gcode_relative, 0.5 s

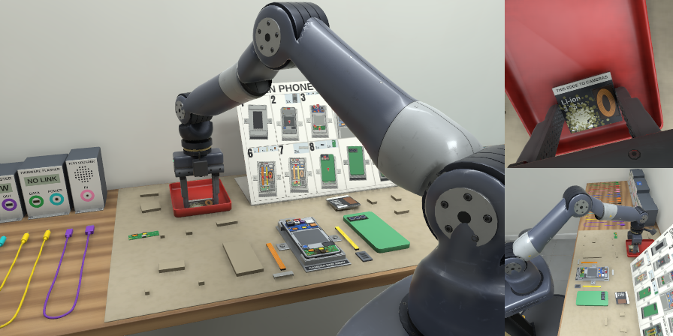R 680 -22 18, 0 0 -100, -47 -89 0, 59. Base. Camera -87 488 427, 71 -62 -34, -67 -74 -3

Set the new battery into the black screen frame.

G91 G1 X0.0 Y0.6 Z9.1 A0.0 B0.0 C0.0 S66.2
